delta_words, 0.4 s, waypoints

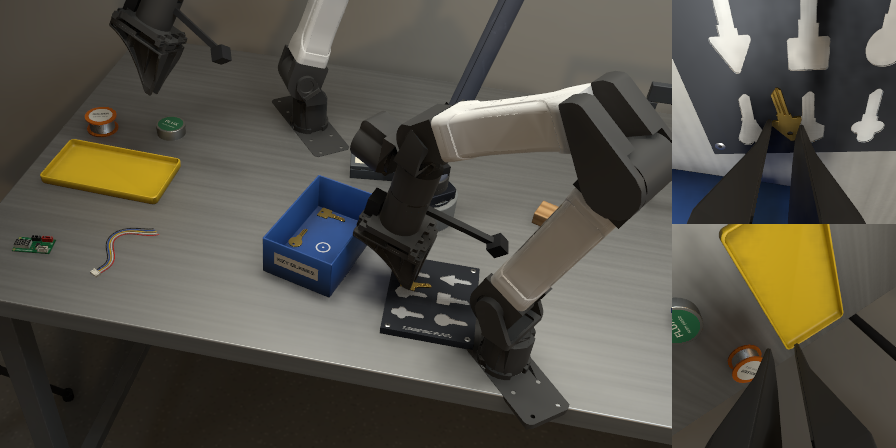R -254 655 1061, -43 88 -20, -35 -37 -86, 16. L 147 771 772, -15 98 8, -45 0 -89, 19. Camera 796, 3 66 75, 100 -5 0

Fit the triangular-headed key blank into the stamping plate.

R tipaway 0 close 1 L right 29 up 11 tipnear 2 cw 5 tipright 4 close 1
